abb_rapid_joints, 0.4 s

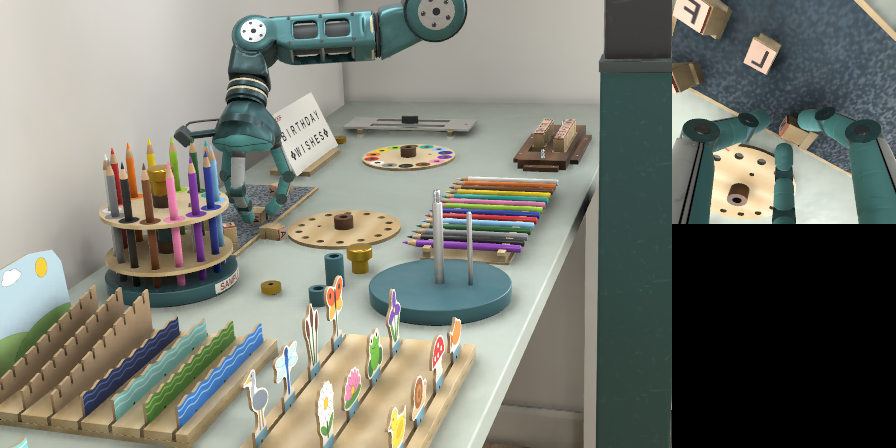R joints -17 11 79 39 -80 103, 424 179 32, -1 0 -100, 2 -100 0, 32, tips 0 -24 152, 21 12 152, -21 12 152. Torso joints 812. Base. Camera -179 1640 515, 30 -90 -31, -95 -29 -6
MoveAbsJ [-17.4,11.3,78.6,38.9,-80.0,102.6], vmax, fine, tool0;
g_MoveTo 31.7;
Set_thumb [0.0,-24.3,152.5];
Set_index [20.8,12.0,152.1];
Set_middle [-20.9,12.1,152.3];
Set_torso [811.8];
Set_base [0.0,0.0,0.0];

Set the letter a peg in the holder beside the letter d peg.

MoveAbsJ [-17.4,11.5,76.6,39.1,-78.4,101.3], vmax, fine, tool0;
g_MoveTo 30.7;
Set_thumb [0.0,-21.8,152.5];
Set_index [18.8,11.1,152.1];
Set_middle [-18.9,11.2,152.2];
